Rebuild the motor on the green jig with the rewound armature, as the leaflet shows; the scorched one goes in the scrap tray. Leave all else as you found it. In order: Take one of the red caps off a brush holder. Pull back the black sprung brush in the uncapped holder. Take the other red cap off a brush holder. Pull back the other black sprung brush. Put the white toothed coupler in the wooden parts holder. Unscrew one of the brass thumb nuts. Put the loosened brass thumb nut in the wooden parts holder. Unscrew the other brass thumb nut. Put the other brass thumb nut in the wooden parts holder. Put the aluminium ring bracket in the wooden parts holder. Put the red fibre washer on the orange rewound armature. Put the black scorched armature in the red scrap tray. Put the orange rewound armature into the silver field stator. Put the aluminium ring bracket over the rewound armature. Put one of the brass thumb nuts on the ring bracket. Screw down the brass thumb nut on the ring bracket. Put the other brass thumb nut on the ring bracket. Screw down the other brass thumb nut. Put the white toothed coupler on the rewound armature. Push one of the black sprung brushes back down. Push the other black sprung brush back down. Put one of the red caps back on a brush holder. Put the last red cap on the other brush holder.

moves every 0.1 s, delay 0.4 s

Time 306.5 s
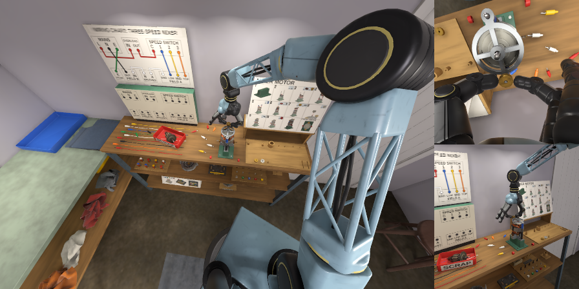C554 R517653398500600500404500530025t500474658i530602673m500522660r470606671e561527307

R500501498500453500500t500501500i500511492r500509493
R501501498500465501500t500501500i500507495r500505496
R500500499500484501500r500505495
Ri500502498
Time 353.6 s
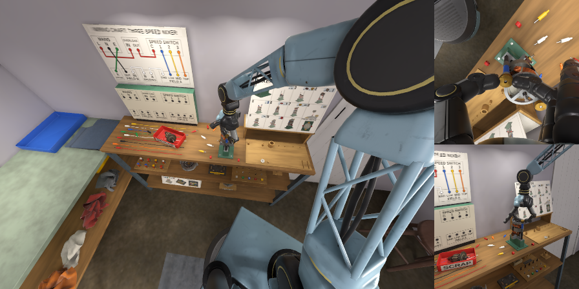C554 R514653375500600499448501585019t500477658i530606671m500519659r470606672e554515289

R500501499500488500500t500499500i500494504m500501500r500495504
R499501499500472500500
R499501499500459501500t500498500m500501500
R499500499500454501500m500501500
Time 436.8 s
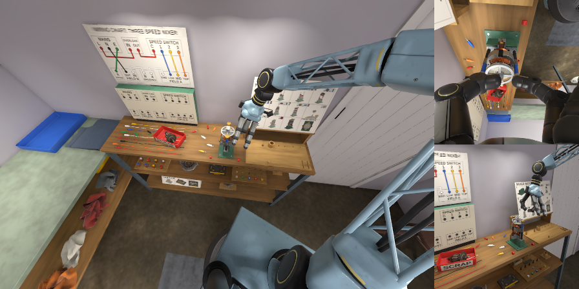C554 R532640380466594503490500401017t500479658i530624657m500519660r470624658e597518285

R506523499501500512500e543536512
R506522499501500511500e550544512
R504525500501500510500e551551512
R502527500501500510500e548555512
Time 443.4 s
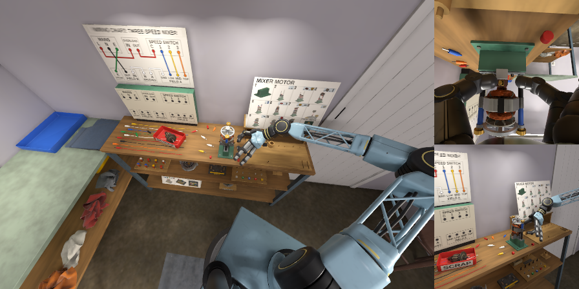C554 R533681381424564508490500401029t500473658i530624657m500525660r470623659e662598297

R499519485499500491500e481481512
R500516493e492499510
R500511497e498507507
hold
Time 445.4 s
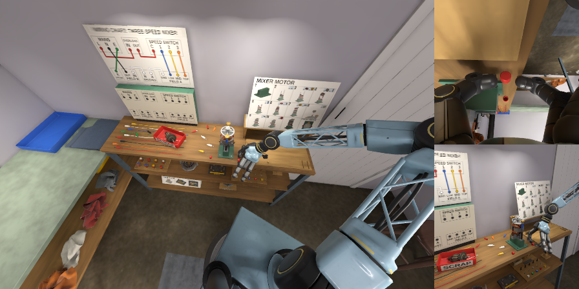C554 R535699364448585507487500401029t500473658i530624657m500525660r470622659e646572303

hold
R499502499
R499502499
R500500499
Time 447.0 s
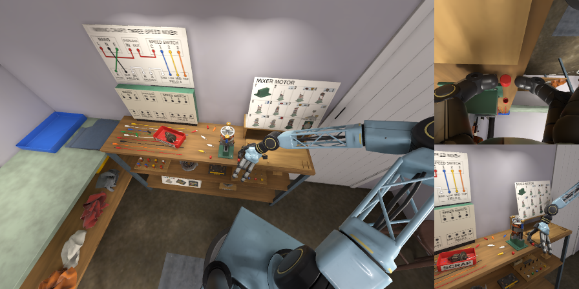C554 R535700364448585507486500401025t500475658i530624657m500523660r470621660e646573304

R500491499t500499499m500499499
R499486500t500501499i500499502m500497498r500502498
R499482501t500503497i500496504m500494496r500498501
R500475509501499504500i500493506r500494504
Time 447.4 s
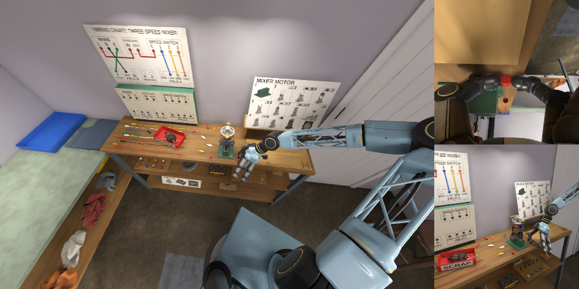C554 R535700364448585507486500401016t500478658i530624657m500517660r470621660e646573304

R502472516501499508500t500505498i500493506m500493497r500494505
R504480522501499511500i500492506r500496503e530544490
R503489524502499513500i500492506r500498501e530556493
R502494524502499515500i500492506r500498501e530568494
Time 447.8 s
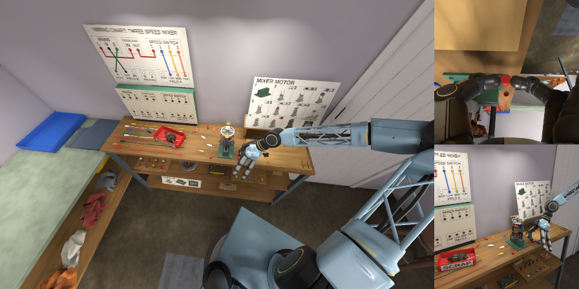C554 R535693365448585507487500401015t500478657i530622659m500516659r470617664e647570301

R503495522502499515500i500492505m500493497e525569495
R501495521502499514500i500492505e518564497
R496496517502499511500i500493504
R493497510t500505498i500493504
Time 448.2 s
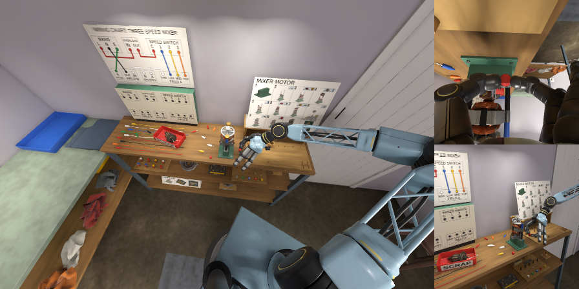C554 R536684375435575508488500401013t500479657i530613667m500516659r470607671e658584296

R492497504
R494498501i500495502
hold
R499500499i500497501m500493497
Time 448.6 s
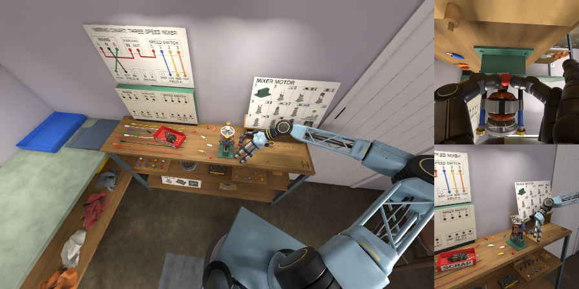C554 R535682383423563508490500400013t500479657i530604672m500515659r470603673e665607295

Ri500497501
hold
R499501499
hold
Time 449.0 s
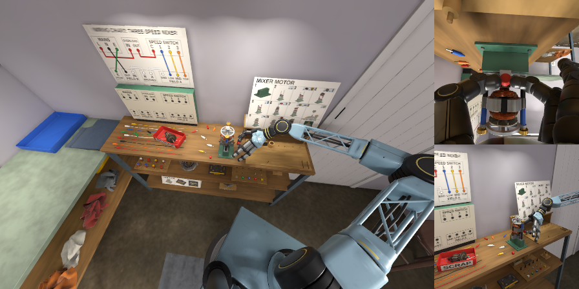C554 R534681384422563508490500401012t500480657i530597675m500515659r470603673e664608297

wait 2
R494500500
R490500501
R489499501500499500500
R493498500
R497498499
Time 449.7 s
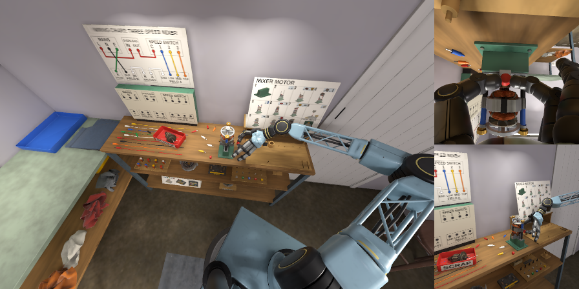C554 R533681384422562508490500401012t500480657i530595676m500515659r470603673e664608297

R498498499
R499498499500500499500
R499498499500500497500
R499499499499500493500
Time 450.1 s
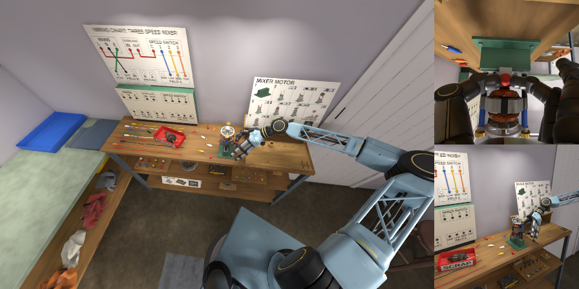C554 R530681384422562507491500400012t500480657i530595676m500515659r470603673e662607300

R498499499499500488500
R498499500499500484500
R497499499498500483500
R498499499498500485500
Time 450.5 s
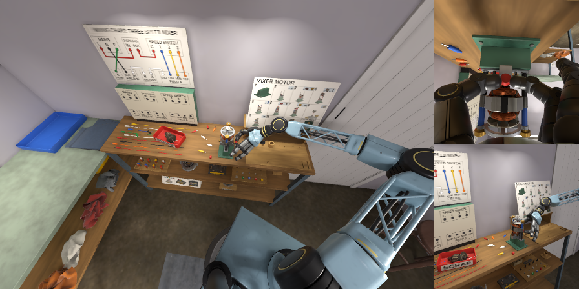C554 R529680384424565507491500400012t500480657i530595676m500515659r470603673e661604300

R498499499498500486500
R499499499499500491500
hold
hold
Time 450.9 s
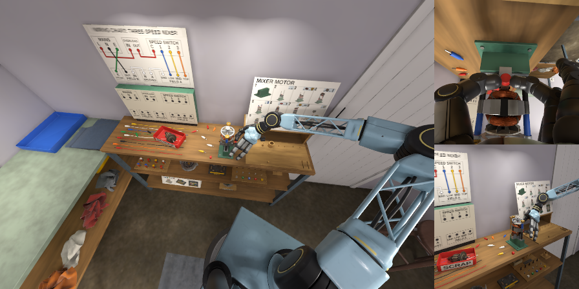C554 R529680384440580506491500400012t500480657i530595676m500515659r470603673e651583306

hold
hold
hold
R499501499
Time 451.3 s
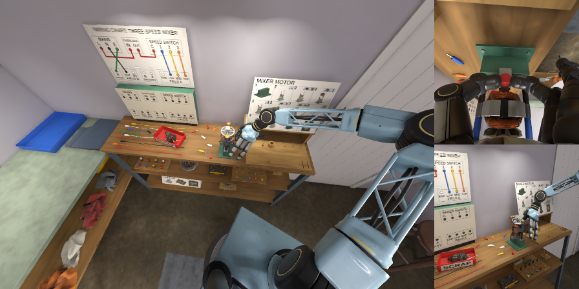C554 R529679384448585505491500400012t500480657i530595676m500515659r470603673e642572308

hold
R498501499
R498501500
hold
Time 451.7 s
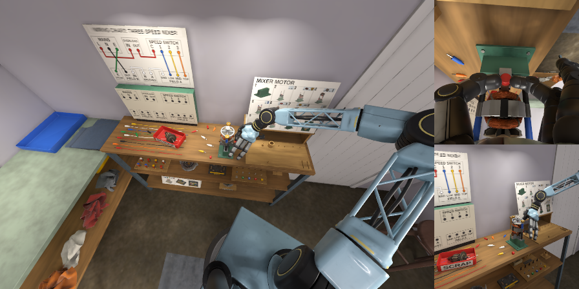C554 R529679384448585505491500400012t500480657i530595676m500515659r470603673e642572309

R498501499
R499501499
hold
hold
hold
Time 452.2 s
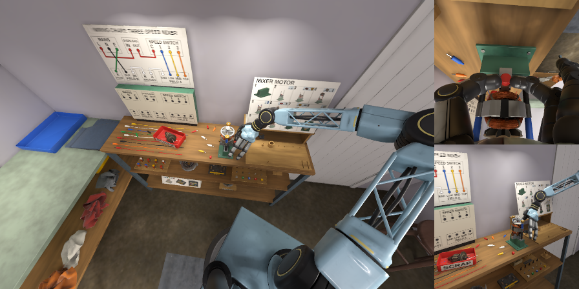C554 R528680385448585505491500400012t500480657i530595676m500515659r470603673e641572309

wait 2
Rt500503499m500495498r500503498
Rt500501500m500498500r500501499
Rt500499500m500501500r500501500
R499501499
Rt500499500m500501500
Rt500498500m500501500r500501500
Rt500496500i500504498m500504500r500502499
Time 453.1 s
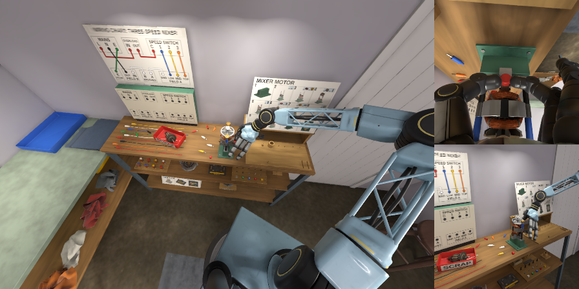C554 R529680385448585505491500400013t500480657i530595676m500516660r470601675e641572309

Rt500492501i500513493m500509500r500509494
Rt500491501i500520489
Rt500496501i500520488m500504500r500513490
R500500499t500500501i500515489r500508494
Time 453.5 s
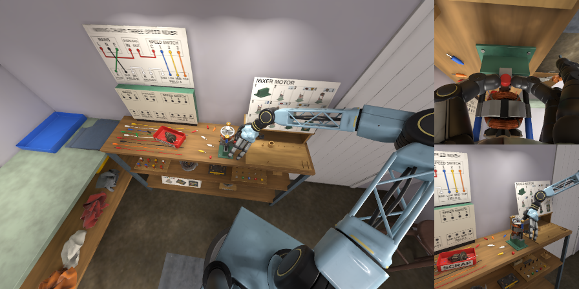C554 R529680385448585505491500400015t500478657i530595676m500517660r470604673e641572309

Rt500502500i500509493r500506495
Ri500506495r500505496
Rr500505496
R501500499r500506495
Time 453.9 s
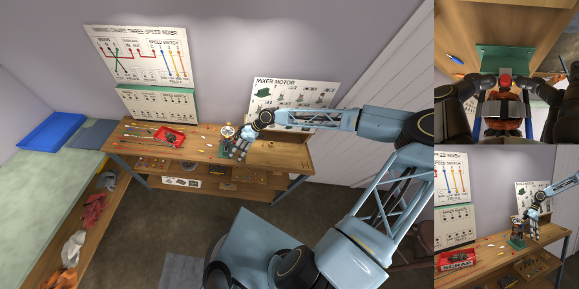C554 R528680385448585505491500400031t500471658i530617664m500525660r470613667e641572309

R507499498
R514495496r500505496
R519482493500500499500
R519468491r500505496
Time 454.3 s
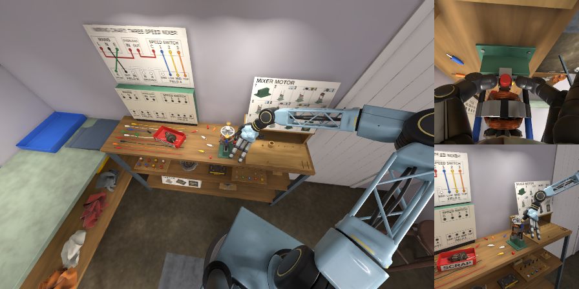C554 R529680385448585505491500400029t500473658i530624657m500525660r470617663e641572309

R515457490500500498500r500503497
R510452491500500497500
R502448495499500495500r500503498
R493447497499500493500r500504496
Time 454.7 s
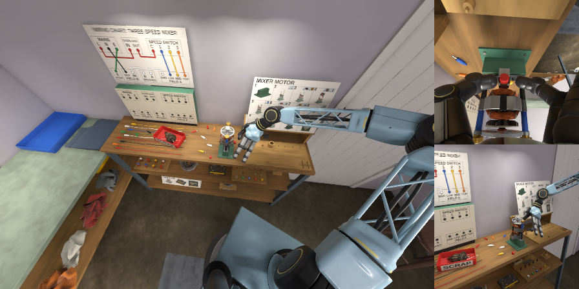C554 R535674383449586505490500400029t500473658i530624657m500525660r470622659e645571304

R482450499498500489500r500502498
R474457500498500486500r500501499
R470473502498500485500e454474520
R471488503498500484500e454484526
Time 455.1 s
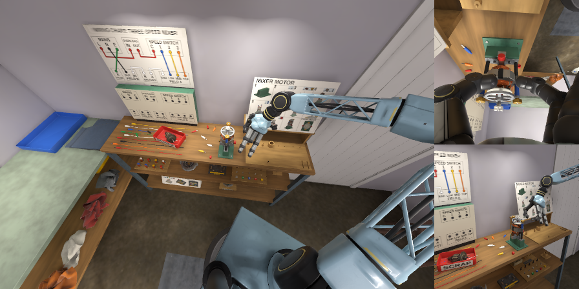C554 R538653380454588505490500401029t500473658i530624657m500525660r470623658e644558294

R472495503498500484500
R471495502498500484500
R472497502499500484500
R474500503499499484500
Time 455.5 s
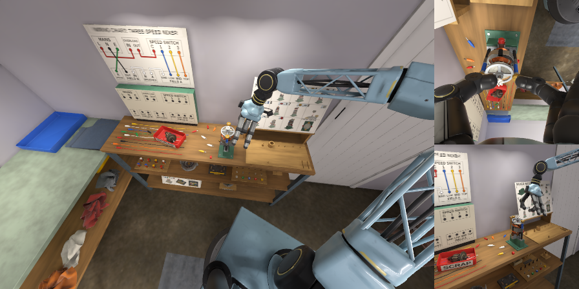C554 R529638381472596503490500401029t500473658i530624657m500525660r470625657e627542295

R474500502499499485500
R473500502499500485500
R474502501499500485500
R474505502499500485500
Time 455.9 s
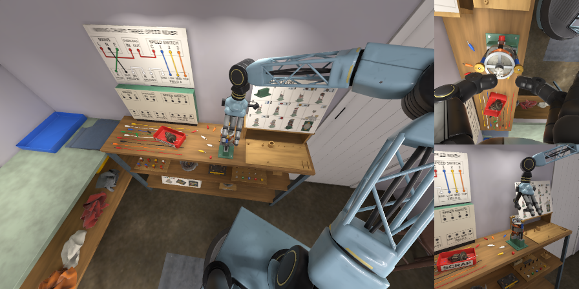C554 R518637382494600501490500401029t500473658i530624657m500525660r470625657e605535304

R474507502498500485500
R474507502499500484500
R474511502499500484500
R475522502499500484500
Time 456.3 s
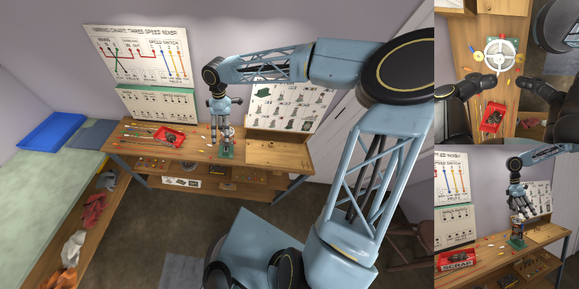C554 R507637383516599498490500400029t500473658i530624657m500525660r470625657e585535313

R477535503499500483500
R480545502499500484500e454542529
R484551499499500486500e461544527
R490554493499500489500e470540521
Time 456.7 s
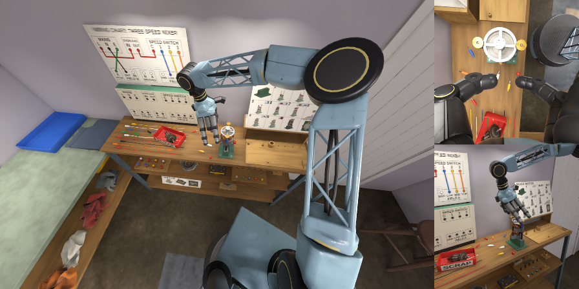C554 R497641384537593496490500401029t500473658i530624657m500525660r470625657e564541322

R494553486500499492500e478533516
R497550479500499495500
R500548474500500497500
R501545474500500498500
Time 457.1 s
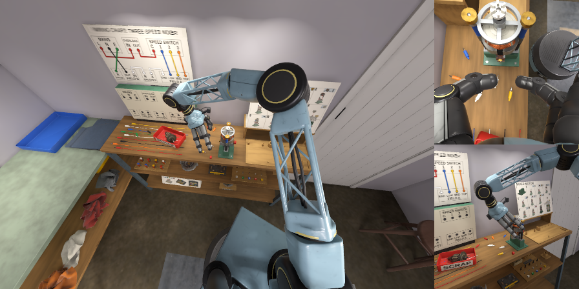C554 R490660385556583493489500401029t500473658i530624657m500525660r470625657e544556332

R500541475500500498500
R501532480
R501523486500500499500e501514507
R500512492
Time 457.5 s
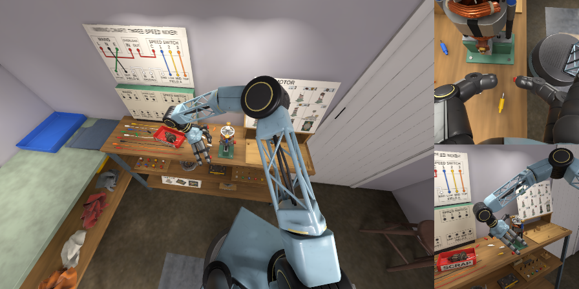C554 R489681376562578493489500401029t500473658i530624657m500525660r470625657e536567337

hold
hold
hold
hold
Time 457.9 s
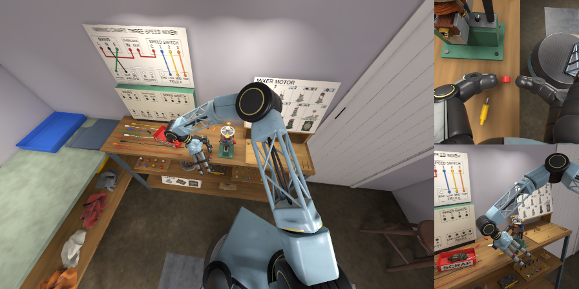C554 R489693369564576494489501401029t500473658i530624657m500525660r470625657e533573340

R500502499
R501504499500499500500
R501506499
R500506500500499500500
R500506500500499500500
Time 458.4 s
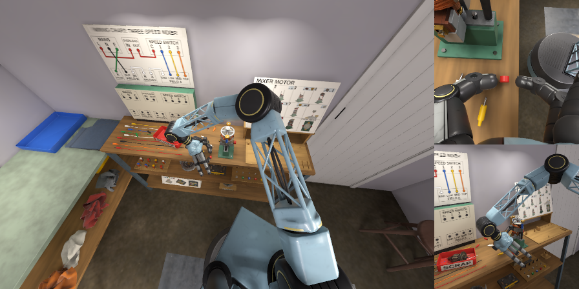C554 R489693369564576493489501401029t500473658i530624657m500525660r470625657e533574340

R500506499
R500507499
R500507499
R500506499
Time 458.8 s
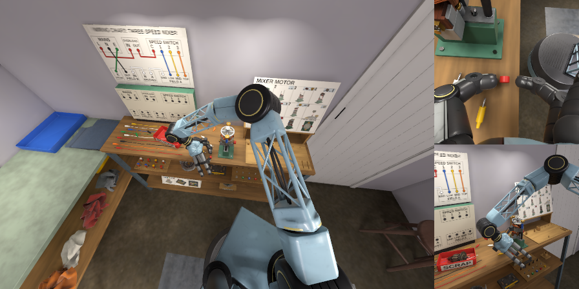C554 R490695369564576494490500400029t500473658i530624657m500525660r470625657e533575340

R500505499
R500504499
hold
R500502499
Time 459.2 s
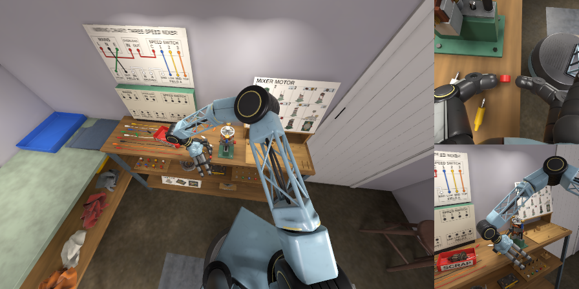C554 R490698369564576494491500400029t500473658i530624657m500525660r470625657e532576341

hold
R500502499
hold
R500502499
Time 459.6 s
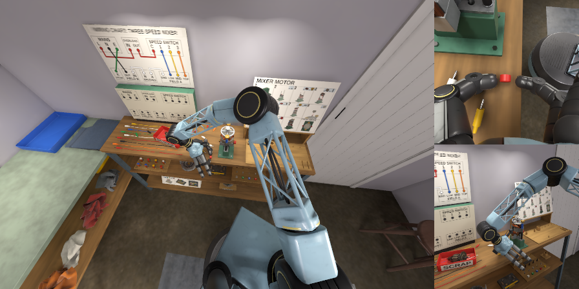C554 R490699369564576494491500400029t500473658i530624657m500525660r470625657e532577341

R500500499
hold
hold
hold
hold
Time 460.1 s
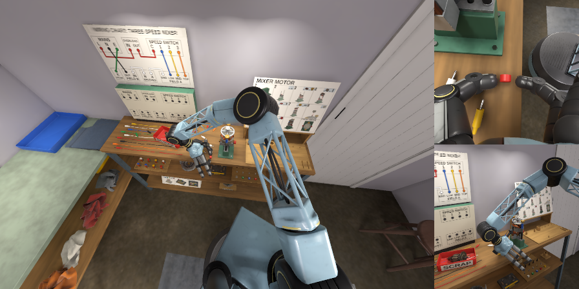C554 R490700369564576494491500400029t500473657i530624657m500525660r470625657e532578341

hold
Rt500502500m500498500
R499500500t500505500m500495500
hold
Rm500495500
Rt500503500m500495500
R500500499t500503500m500495500
R500496499t500503500m500495500
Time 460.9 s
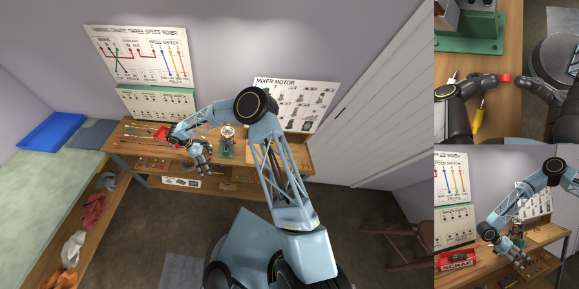C554 R490700369564576494491500400023t500475657i530624657m500522660r470625657e532578341

R500491499t500500499m500499499r500499501
R500486499t500501498i500498502m500496497r500496504
R500481501t500503498i500493506m500494496r500493506
R501475509499500496500i500491508r500493506
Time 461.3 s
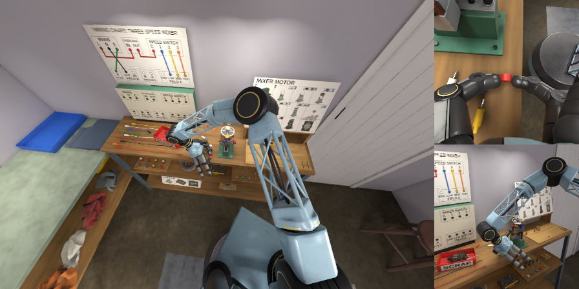C554 R490700369564576494491500400016t500478658i530624657m500517660r470625657e532578341

R503472519499500491500t500505498i500491507m500494498r500492506
R505479531498501484500i500491507m500494498r500492506
R508486538498501478500i500494504r500492506
R508493532498501479500t500505498i500497502r500492505
